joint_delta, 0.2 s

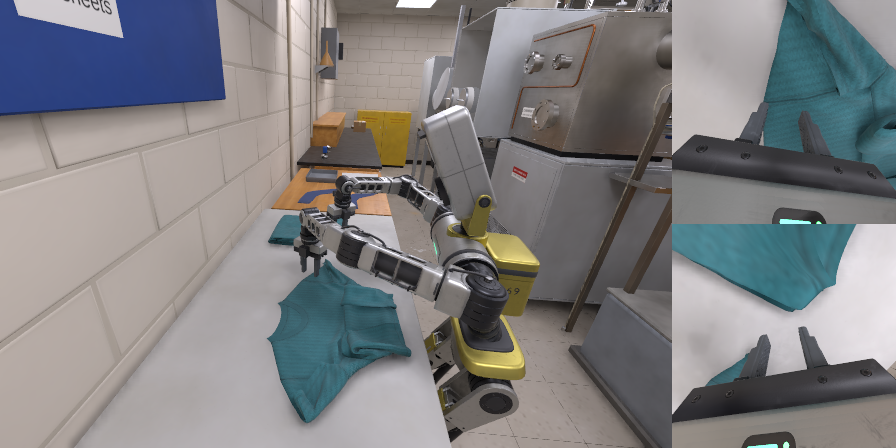R joints 102 67 -94 103 -92 95 -98, 444 -356 958, 10 -10 -99, -72 -69 0, 41. L joints 97 -18 -105 40 -73 84 125, 502 -112 902, 0 0 -100, -93 36 0, 44. Torso joints 353. Base. Camera 268 790 1501, 15 -90 -41, -98 -18 4

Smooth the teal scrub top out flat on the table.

L483474494455497498503500 B500500500
